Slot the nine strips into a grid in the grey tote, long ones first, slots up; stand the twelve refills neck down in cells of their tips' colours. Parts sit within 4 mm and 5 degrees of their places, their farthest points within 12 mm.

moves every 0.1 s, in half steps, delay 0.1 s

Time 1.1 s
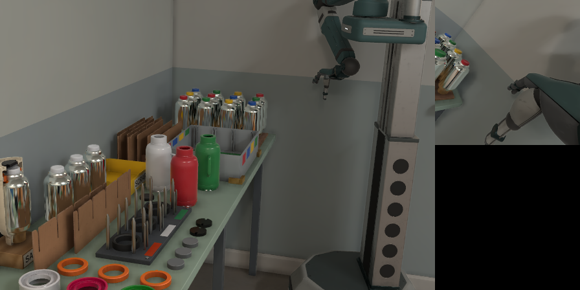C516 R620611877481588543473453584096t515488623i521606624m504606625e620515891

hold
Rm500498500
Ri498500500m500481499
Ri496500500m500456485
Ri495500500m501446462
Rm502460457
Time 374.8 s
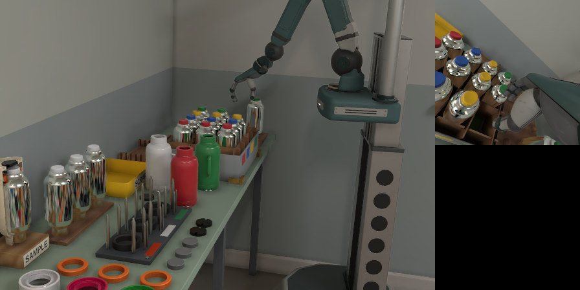C516 R533614822499600500412499548052t515513624i524580626m506580625e600486791

R536500613502530499500
R536500613502528499500
R535500611502526499500
R535500611502526499500
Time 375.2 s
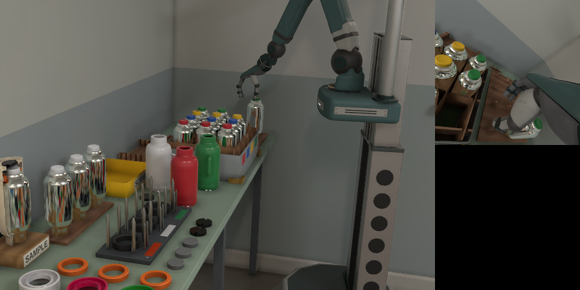C516 R539614845499600501425499566052t515513624i524580626m506580625e600488798

R535502611502524499500
R535502611502524499500
R534504607502522499500
R531512595502518499500
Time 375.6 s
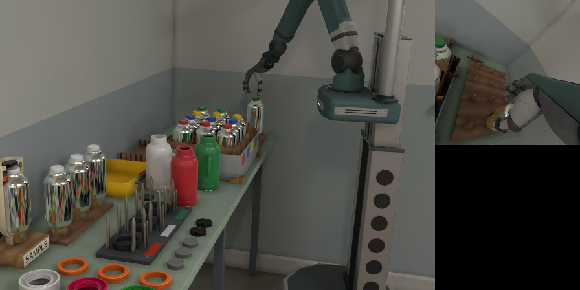C516 R546614867499600500438499578052t515513624i524580626m506580625e600491808

R528522579502514499500
R519524557502510499500
R513522534503506501500
R508512516
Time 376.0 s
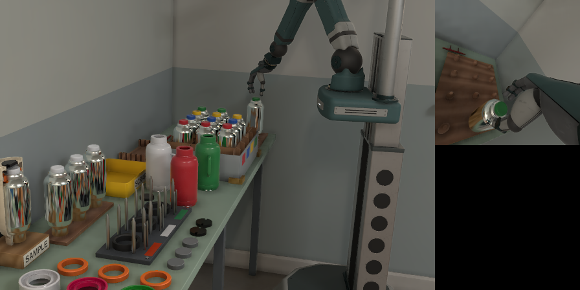C516 R550618882499600501445499584052t515513624i524580626m506580625e598495816

hold
R503500501500500500500
hold
hold
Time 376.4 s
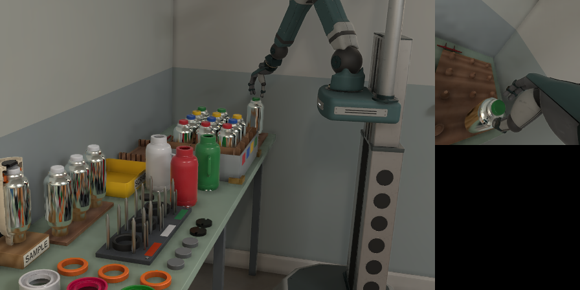C516 R551619883499600502446498584052t515513624i524580626m506580625e598496817

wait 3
R496510501t500505500i500495500m500495500
R494520502
R495524504t500505500i500495500m500495500
R495520504t500504500i500495500m500495500
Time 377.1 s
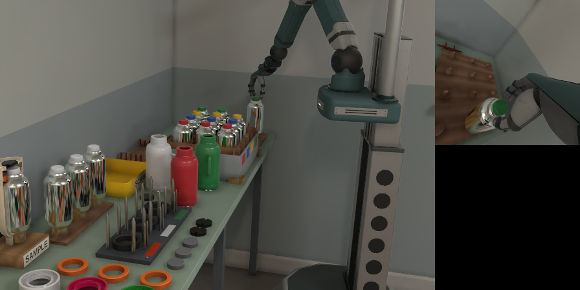C516 R550622884499600501446498584044t515517624i524576626m506576625e596498819

R496512501t500504500i500495500m500495500
Rt500504500i500495500m500495500
Rt500504500i500494500m500495500
Rt500504500i500494500m500495500
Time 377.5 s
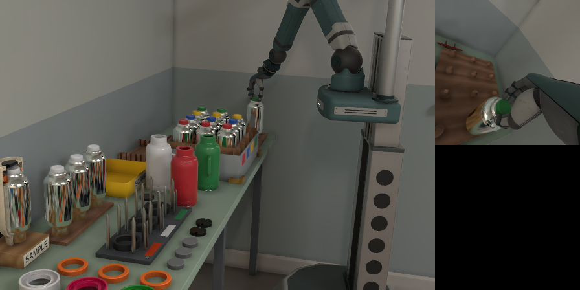C516 R549624884499600501446498584034t515521624i524570626m506570625e595499820

Rt499500500i500494500m501500500
Ri500497500
Rt501508499i500497499m500496499
Rt502515497i499495498m499493498
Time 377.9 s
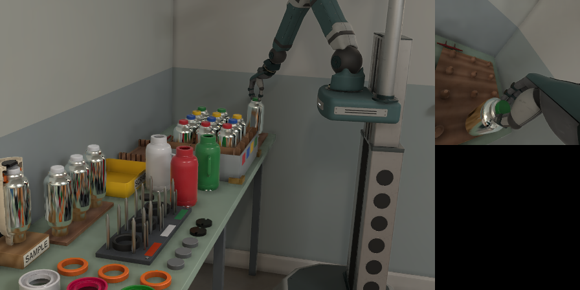C516 R549624884499600501446498584031t515521625i524565626m507569625e595499820

Rt501510498i499497499m499496499
Rt501510498i499495499m500496499
Rt501512497i499494498m500495498
Rt501513497i499493498m500494498
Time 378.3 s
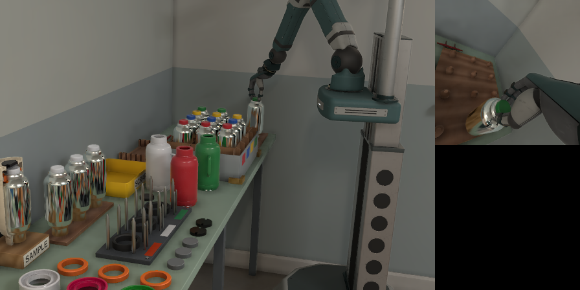C516 R549624884499600501446498584028t515524624i523565625m506567625e595499820

hold
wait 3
R500486500
R500470500
R500452500
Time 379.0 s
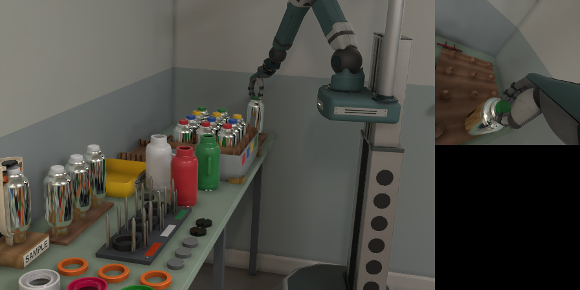C516 R549621884499600502446498584028t515524624i523565625m506567625e597497818

R501436497t501513497
R500416494499498498500t501515497i499492498m500493498
R494404485t502517496i499491497m500492497
R489406466500494500500t502518495
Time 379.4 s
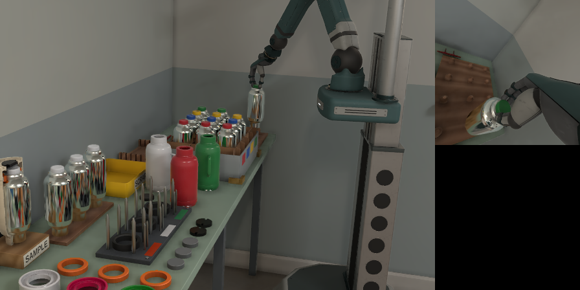C516 R549604882499600501445499583027t515524624i524565625m507567625e603490807

R483420442500490500500
R474444420500484500500
R469468407497482499500
R468486399497480499500
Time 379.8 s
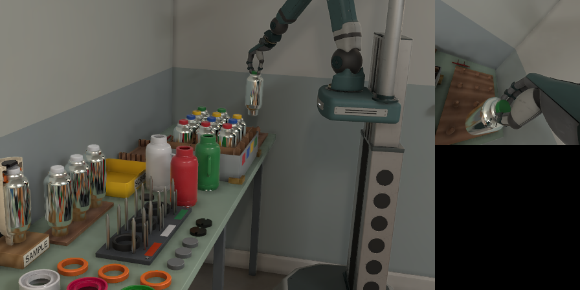C516 R545591867499600501436498577027t515524624i524565625m507567625e610484793

R467496395500478500500
R464500394500476500500
R464502394498474501500
R464504394498474501500
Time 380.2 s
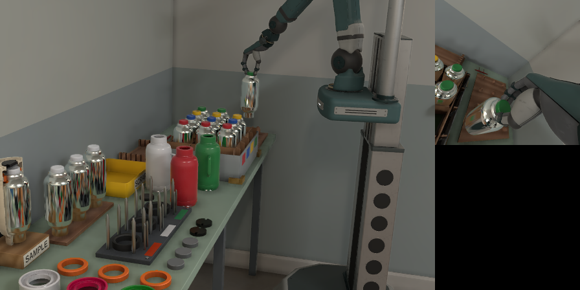C516 R538590845499600502423498564027t515524624i524565625m507567625e615482784

R466506397498474501500
R469506407498476501500
R472508421498480501500
R480510441498486501500
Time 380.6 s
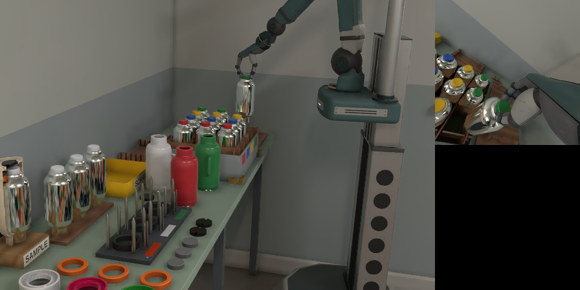C516 R532591826499600501413498550027t515524624i524565625m507567625e618482780

R485512461497490499500
R492508479
hold
R499500496
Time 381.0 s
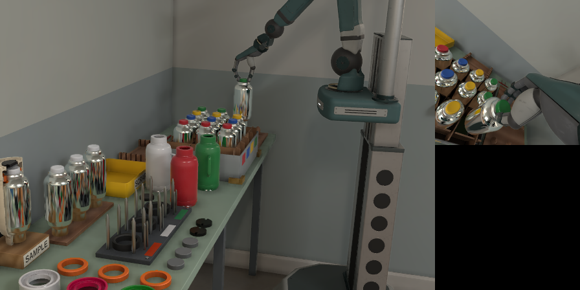C516 R531593821499600500411499546027t515524624i524565625m507567625e617482780

hold
hold
hold
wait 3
R500510500
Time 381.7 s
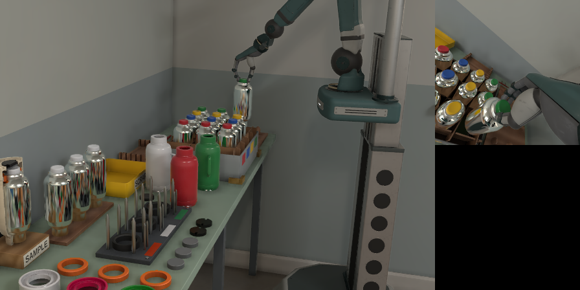C516 R531593820499600500411499546027t515524624i524565625m507567625e617482780

R498524501
R499538503
R499546503
R499548503
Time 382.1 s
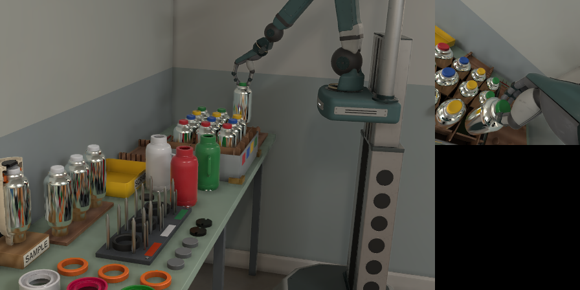C516 R530599821499600500411499546027t515524624i524565625m507567625e610483784

R499546503
R500544500
R500544500
R500550500
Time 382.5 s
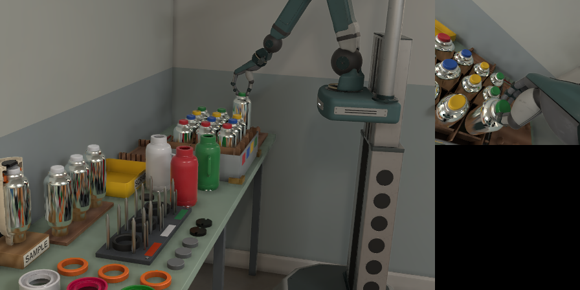C516 R530610821499600500411499546027t515524624i524565625m507567625e601485788

R501558502
R501558502
R501548502
R502534499
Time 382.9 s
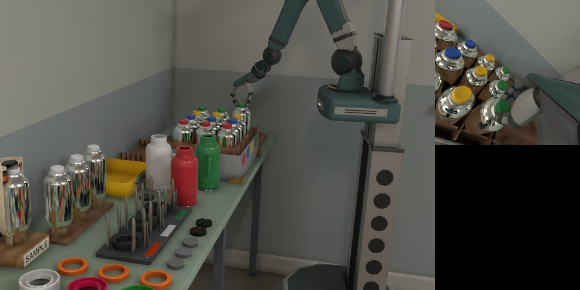C516 R530622821499600500411499546027t515524624i524565625m507567625e590490794

R502522499501500502500
R500512500
hold
hold
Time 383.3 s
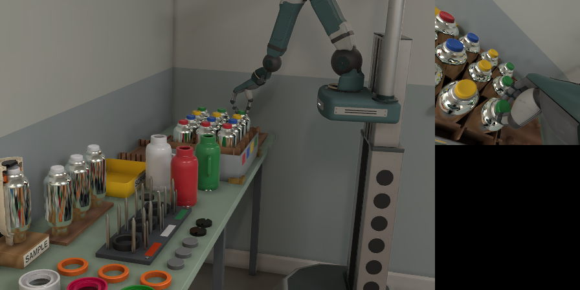C516 R530626821499600501411498546027t515524624i524565625m507567625e587492796

Rt501513497i499493498m499494498
R500498500t500504499i500498499m500498499
R500496500t500499500i500501500m500501500
R500494500t500497500i500503500m500503500
R500488500t500496500i500505500m500505500
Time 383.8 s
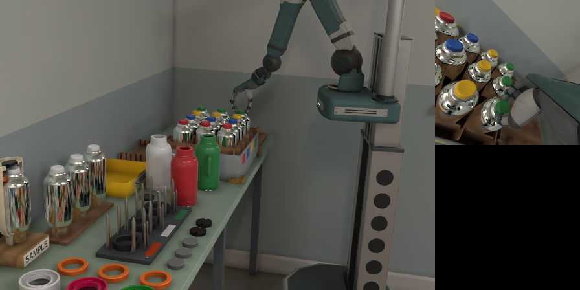C516 R530625821499600501411499546031t515522624i524567625m507569625e588492795

R500478500t500489500i500514500m500513500
R501460502t500492500i500512500m500510500
R503444503499500498500
R511432511495504493500t500499500
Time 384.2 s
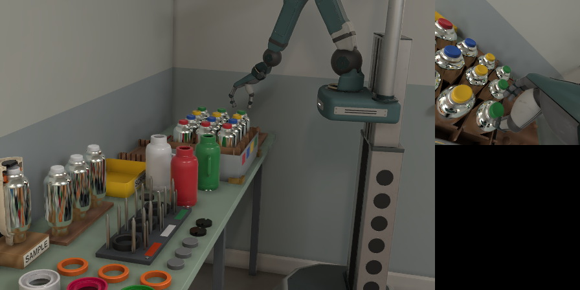C516 R530617821499600501411499546052t515513624i524580625m507580625e596487792

R517428523493508488500
R525434538489512481500
R531444544487514477500
R531456542488514479500
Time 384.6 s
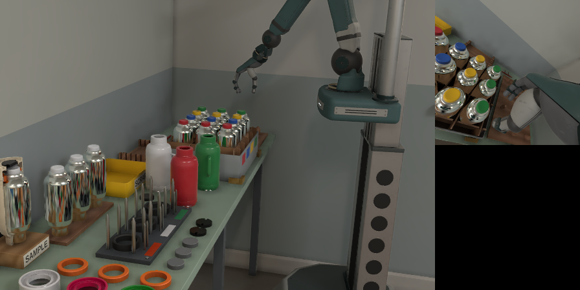C516 R536603828512599493416514553053t515513624i524580625m507580625e608483787

R527464537489512483500
R519472529491510486500
R514482520495506491500
R509492512
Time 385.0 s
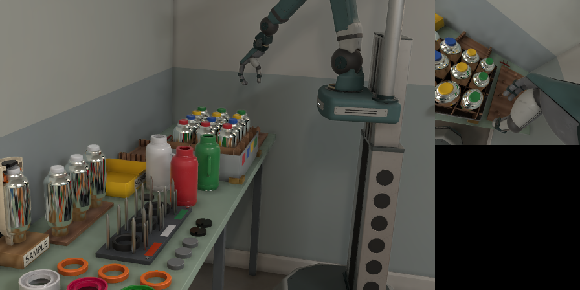C516 R541596833520597485422526558053t515513624i524580625m507580625e610483787

hold
R501500502
hold
hold
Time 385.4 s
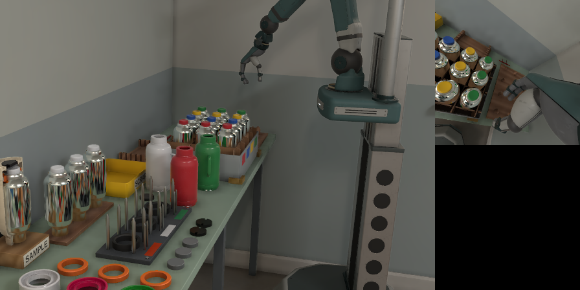C516 R541596834521597485422526558053t515513624i524580625m507580625e610483787

hold
hold
hold
hold
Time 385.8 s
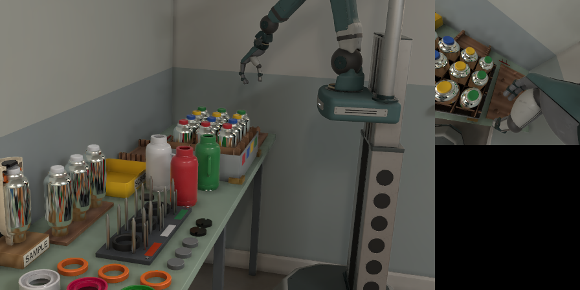C516 R541596834521597485422526558053t515513624i524580625m507580625e610483787

done
